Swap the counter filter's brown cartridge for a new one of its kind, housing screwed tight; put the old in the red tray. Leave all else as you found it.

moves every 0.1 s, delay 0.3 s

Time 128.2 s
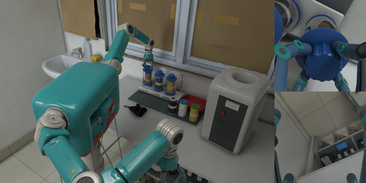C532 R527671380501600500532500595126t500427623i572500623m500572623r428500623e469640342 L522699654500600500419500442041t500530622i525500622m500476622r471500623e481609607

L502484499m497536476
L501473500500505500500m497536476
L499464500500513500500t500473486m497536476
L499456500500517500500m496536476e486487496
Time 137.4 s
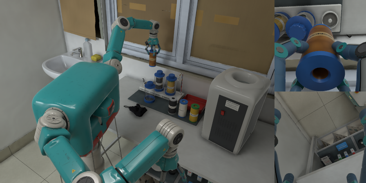C532 R527671380501600500532500595126t500427623i572500623m500572623r428500623e469640342 L531664646500600500401500486047t500530622i530500623m500469622r469500622e474600603

L537483468500507500500
L538486467500508500500
L539489467499508500500
L540492466499507499500
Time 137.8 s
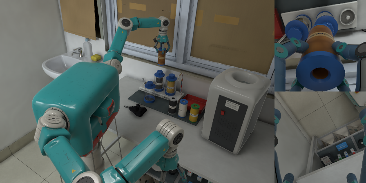C532 R527671380501600500532500595126t500427623i572500623m500572623r428500623e469640342 L547655633500600500400500497047t500530622i530500623m500469622r469500622e480602603

L540496467500507499500e544540494
L540499466500508500500m499538478
L540502465500508500500m499538478
L538510466500507500500m499538478
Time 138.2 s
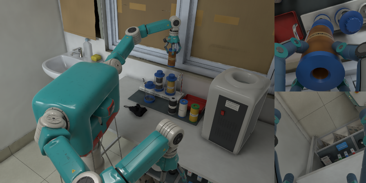C532 R527671380501600500532500595126t500427623i572500623m500572623r428500623e469640342 L565652618500600499400500508047t500530622i530500623m500469622r469500622e494617605

L536517469501507499500m499538478
L532525473501507499500m499538478
L527533476500506499500m499538478
L520541483m498538478
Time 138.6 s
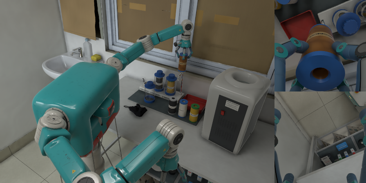C532 R527671380501600500532500595126t500427623i572500623m500572623r428500623e469640342 L582655604499600500402499519047t500530622i530500623m500469622r469500622e514627596

L513546489500502500500m498538478
L506549495m498538478
L501550498m498538478
L499550500m498538478
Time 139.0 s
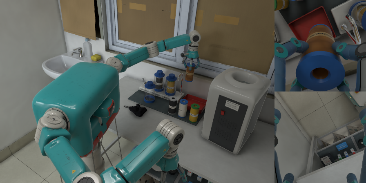C532 R527671380501600500532500595126t500427623i572500623m500572623r428500623e469640342 L593671595500600500403500525047t500530622i530500623m500469622r469500622e523634589

L499547501m498538478
L499542500m498538478
L499537500m498538478
L499530500m498538478
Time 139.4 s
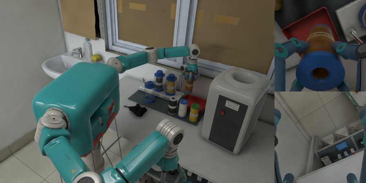C532 R527671380501600500532500595126t500427623i572500623m500572623r428500623e469640342 L594694594500600500404500527047t500530622i530500623m500469622r469500622e522644589

L499523500m498538478
L499512501m498538478r539499477
Lm498538478r539499477
L500498500m498538478r539499477
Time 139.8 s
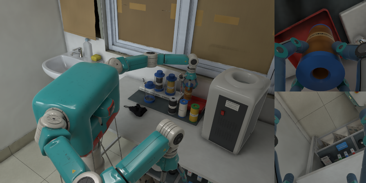C532 R527671380501600500532500595126t500427623i572500623m500572623r428500623e469640342 L594709594500600500404500527047t500530622i530500623m500469622r469500622e522651589

Lm498538478r539499477
Lm498538478r539499477
Lm498538478r539499477
Lm498538478r539499477
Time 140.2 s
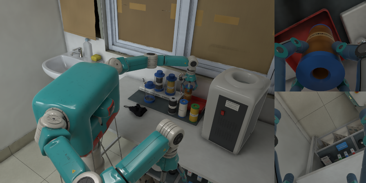C532 R527671380501600500532500595126t500427623i572500623m500572623r428500623e469640342 L594712594500600500404500527047t500530622i530500623m500469622r469500622e522653588

L499497500m498538478r539499477
L499496500m498538478r539499477
Lm498538478r539499477
Lm498538478r539499477
Lm498538478r539499477
Lm498538478r539499477
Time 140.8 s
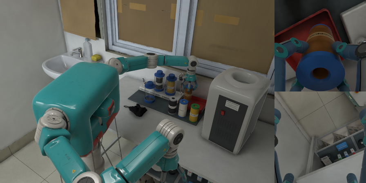C532 R527671380501600500532500595126t500427623i572500623m500572623r428500623e469640342 L594711594500600500404500527047t500530622i530500623m500469622r469500622e522653588

L499502500i462499477m497538478r539499477
L499509500i462499477m497538478r539499477
L499514501i462499478m497538478r539499477
L499515501i462499478m497538478r539499477
L499516500i462499478m497538478r539499477
L499516500i462499478m497538478r539499477
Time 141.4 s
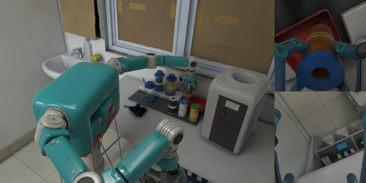C532 R527671380501600500532500595126t500427623i572500623m500572623r428500623e469640342 L594713594500600500404500527047t500530622i530500622m500469622r469500622e522654588

L499513500i462499478m497538478r539499477
L499510500i462499478m497538478r539499477
L499505500i462499478m497538478r539499477
Li462499478m497538479r539499478
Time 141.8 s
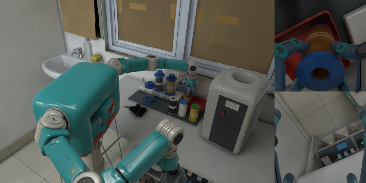C532 R527671380501600500532500595126t500427623i572500623m500572623r428500623e469640342 L594721594500600500404500527047t500530622i530500623m500469622r469500622e523657586

Li462499477m497538478r539499477
Li462499477m497538478r539499477
L499502501i462499477m497538478r539499477
L499501501t500485495i479499492m498522492r522499492
L499498501t500501500i499500500m500501500r501500500
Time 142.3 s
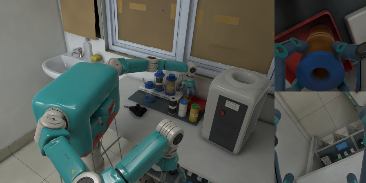C532 R527671380501600500532500595126t500427623i572500623m500572623r428500623e469640342 L594723594500600500404500527047t500530622i530500622m500469622r469500622e523658585

L499496501t500501500i501500500m500499500r499500500
Lt500502500i502500500m500498500r498500500
L499489500t500503500i503500500m500497500r497500500
L500477500t500508500i509500500m500492500r493500500
L497469495500508499500t500513500i514500500m500488500r488500500
L492470485500523499500t500510500i511500500r490500500
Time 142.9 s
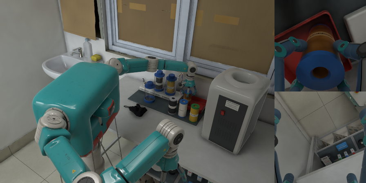C532 R527671380501600500532500595126t500427623i572500623m500572623r428500623e469640342 L594723594500600500404500527053t500533623i533500623m500466623r466500623e523658586

L486477473500533500500
L481487461500536500500
L478496457500537500500e488501511
L479500460500537500500
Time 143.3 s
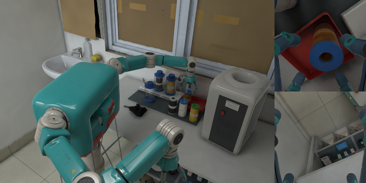C532 R527671380501600500532500595126t500427623i572500623m500572623r428500623e469640342 L592711590501600500412500547075t500544623i544500623m500456623r456500623e520653590

L483502466500537500500
L486503472500537500500
L490502481499528500500
L495500492499513500500
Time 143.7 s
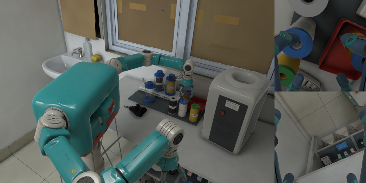C532 R527671380501600500532500595126t500427623i572500623m500572623r428500623e469640342 L584710572500600501450500586077t500545623i545500623m500455623r455500623e515652595

hold
L500498500500500500500
hold
L500504499t500499500i498500500m500502500r502500500
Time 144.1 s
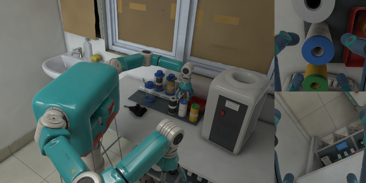C532 R527671380501600500532500595126t500427623i572500623m500572623r428500623e469640342 L581711566500600500480500598077t500545623i545500623m500455623r455500623e515652596

L500513498t500491500i487500499m500513499r513500499
L500520498t500496500i497500500m500504500r504500500
L500522499t500491499i488500498m500512499r512500499
L499520500t500501500i502500500m500498501r498500501
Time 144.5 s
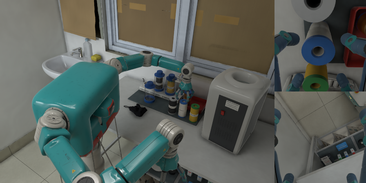C532 R527671380501600500532500595126t500427623i572500623m500572623r428500623e469640342 L581713565500600500480500598076t500545623i545500623m500455623r455500623e515653595

L499516500
L499510500t500503501
L500504500
hold
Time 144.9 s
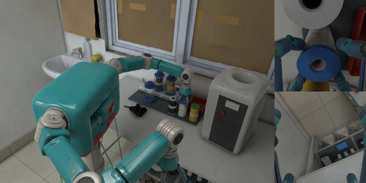C532 R527671380501600500532500595126t500427623i572500623m500572623r428500623e469640342 L581722565500600500480500598062t500538623i537500622m500463623r463500623e516657594

hold
Lt500495500i495500501m500505500r505500500
hold
Lt500495500i495500500m500505500r505500500
Lt500494500i495500500m500505500r506500500
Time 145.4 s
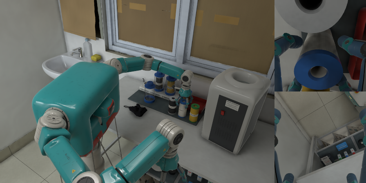C532 R527671380501600500532500595126t500427623i572500623m500572623r428500623e469640342 L581724565500600500480500598067t500540623i540500623m500460623r460500623e516659593

Lt500494500i494500500m500505500r506500500
Lt500494500m500505500r506500500
Lt500499500i499500500m500501500r506500500
Lt500493498i490500497m500509497r509500497
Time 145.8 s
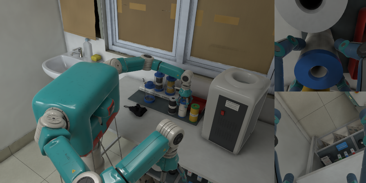C532 R527671380501600500532500595126t500427623i572500623m500572623r428500623e469640342 L581724565500600500480500598054t500533623i535500623m500466623r466500623e516659593

Lt500482493i474500490m500526490r525500490
Lt500472487i461500479m500538480r537500479
Lt500470485i459500476m500540477r539500476
Lt500471485
hold
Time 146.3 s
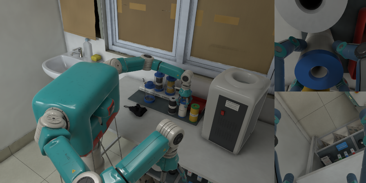C532 R527671380501600500532500595126t500427623i572500623m500572623r428500623e469640342 L581724565500600500480500598049t500530623i532500623m500468623r470500623e516659593

hold
L499485500
L499471500
L499458501
L499451501
L499446500
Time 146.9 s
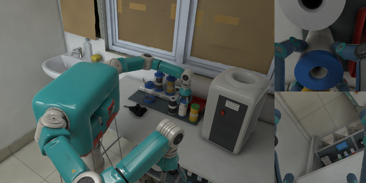C532 R527671380501600500532500595126t500427623i572500623m500572623r428500623e469640342 L581720565500600500480500598047t500529623i532500623m500469623r471500623e516658593

L497446499
L487449499
L476453498
L465459499
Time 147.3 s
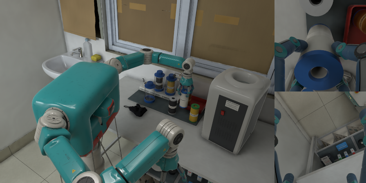C532 R527671380501600500532500595126t500427623i572500623m500572623r428500623e469640342 L581700565501600500480500598047t500529623i532500623m500469623r471500623e515649596

L459465502
L455471507
L454476512
L456480516
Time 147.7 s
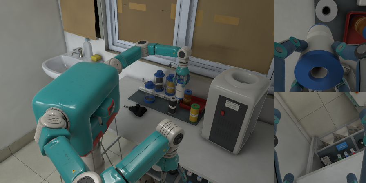C532 R527671380501600500532500595126t500427623i572500623m500572623r428500623e469640342 L570681564501600500480500598047t500529623i532500623m500469623r471500623e510637600

L459483520e449423485
L462487526e451442482
L463489534e452459484
L465493541500500500500e457471487
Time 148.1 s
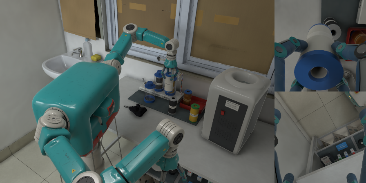C532 R527671380501600500532500595126t500427623i572500623m500572623r428500623e469640342 L551672569500600500480500598047t500529623i531500623m500469623r471500623e491612604

L468496544e463481490
L473499546e471490493
L478501548e478496496
L481504550
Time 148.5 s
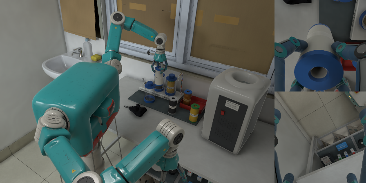C532 R527671380501600500532500595126t500427623i572500623m500572623r428500623e469640342 L535669584500600500480501598047t500529623i532500623m500469623r471500623e470591597

L484507551
L487509551
L490512551501501500500
L493514551
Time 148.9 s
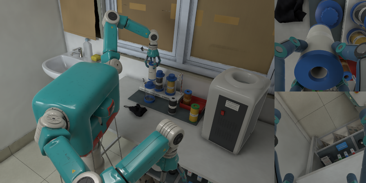C532 R527671380501600500532500595126t500427623i572500623m500572623r428500623e469640342 L526670605500600499480501598047t500529623i532500623m500469623r471500623e460589595

L495517550501500500500
L497520548
L498523547
L500527543
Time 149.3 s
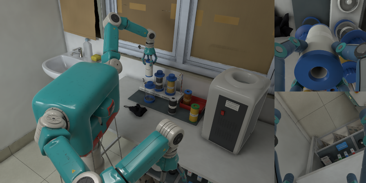C532 R527671380501600500532500595126t500427623i572500623m500572623r428500623e469640342 L522676627500600499481501598047t500529623i531500623m500469623r471500623e461593598

L501531538m501539477r538499477
L501532529m501539477r538499477
L501531521m501539477r538499477
L501528512m501539477r538499477
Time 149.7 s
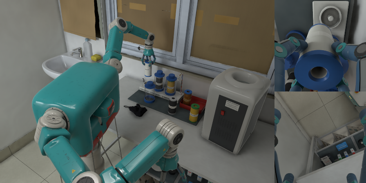C532 R527671380501600500532500595126t500427623i572500623m500572623r428500623e469640342 L521687646500600499480501598047t500529623i531500623m500469623r471500623e470601604

L500524505m501539477r538499477
L499514502i460499476m501539477r538499477
L499505501i460499476m502539477r538499477
Lm502539477r538499477
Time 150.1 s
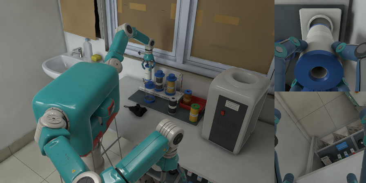C532 R527671380501600500532500595126t500427623i572500623m500572623r428500623e469640342 L522701654500600499481501598047t500529623i531500623m500469623r471500623e479611608

Li460499477m502539478r538499477
Li460499477m502539478r538499477
Li460499477m502539478r538499477
Li460499476m502539477r538499477
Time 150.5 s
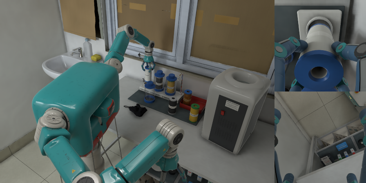C532 R527671380501600500532500595126t500427623i572500623m500572623r428500623e469640342 L522704654500600500480500598047t500529623i531500623m500469623r471500623e481613608

L500499500i460499476m502539477r538499477
Li460499477m502539478r538499477
Li460499477m502539478r538499477
Li460499477m502539478r538499477
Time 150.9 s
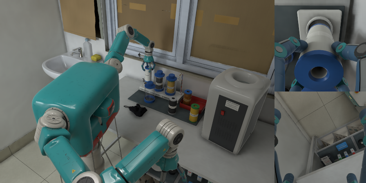C532 R527671380501600500532500595126t500427623i572500623m500572623r428500623e469640342 L522704654500600500480500598047t500529623i531500623m500469623r471500623e481613608

Li460499476m502539477r538499477
L499500499i460499476m502539477r538499477
L500506499i460499476m502539477r538499477
L500511499i460499477m502539478r538499477
L500514499i460499477m502539478r538499477
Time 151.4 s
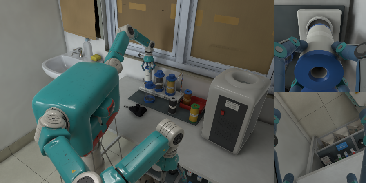C532 R527671380501600500532500595126t500427623i572500623m500572623r428500623e469640342 L522704654500600500480500598047t500529623i531500623m500469623r471500623e481613608

L499514500i460499476m502539477r538499477
L499513500i460499476m502539477r538499477
L499513500i460499477m502539478r538499477
L499513500i460499477m502539478r538499477
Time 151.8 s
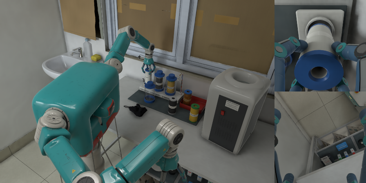C532 R527671380501600500532500595126t500427623i572500623m500572623r428500623e469640342 L522709654500600499480500598047t500529623i531500623m500469623r471500623e483615608

L500511500i460499476m502539477r538499477
Li460499476m502539477r538499477
Li460499477m502539478r538499477
L499502500i460499477m502539478r538499477
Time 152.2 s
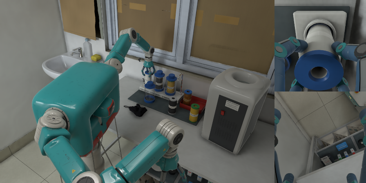C532 R527671380501600500532500595126t500427623i572500623m500572623r428500623e469640342 L522715654500600500480500598047t500529623i531500623m500469623r471500623e486618609

Li460499477m502539478r538499477
Lt500481492i472499488m502528488r527499488
L500499500t500495498i493500498m500507498r507500498
L500498500t500501500i501500500m500499500r499500500
L500497500t500502500i502500500m500498500r498500500
L499493500t500503500i503500500m500497500r497500500
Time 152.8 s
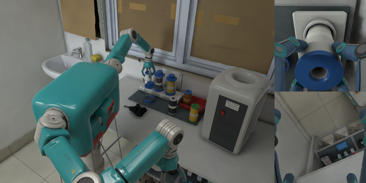C532 R527671380501600500532500595126t500427623i572500623m500572623r428500623e469640342 L522715654500600500480500598048t500530623i531500623m500469622r471500623e486619609

L499482500t500505500i504500500m500496500r494500500
L499470499500498500500t500510500i509500500m500490500r489500500
L499458498500492500500i507500500m500493500r491500500
L500454492500487500500
